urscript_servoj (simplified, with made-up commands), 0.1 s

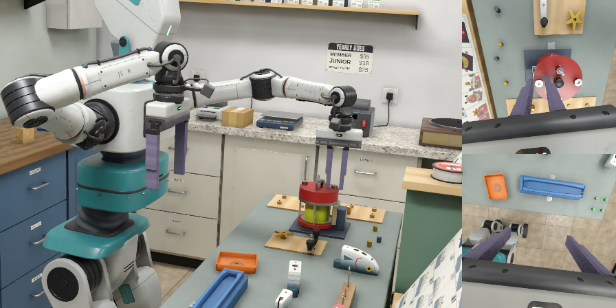R joints -23 109 54 118 121 -106 45, 320 -340 271, 0 0 -100, 0 -100 0, 128. L joints 103 30 -103 60 -77 90 127, 594 248 141, 0 0 -100, -99 -14 0, 26. Torso joints 370. Base. Camera 877 -1585 654, -31 92 -23, 94 33 5
right: servoj([-0.4014, 1.9024, 0.9467, 2.0643, 2.1032, -1.8549, 0.7879])
right: rq_move(0)
left: servoj([1.8005, 0.5199, -1.7939, 1.0534, -1.3444, 1.5755, 2.2210])
left: rq_move(203)
set_torso([0.370])
set_base([0.000, 0.000, 0.0000])

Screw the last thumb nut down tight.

left: servoj([1.8041, 0.5189, -1.8009, 1.0527, -1.3403, 1.5728, 2.3985])
left: rq_move(238)
set_base([0.000, 0.000, 0.0002])
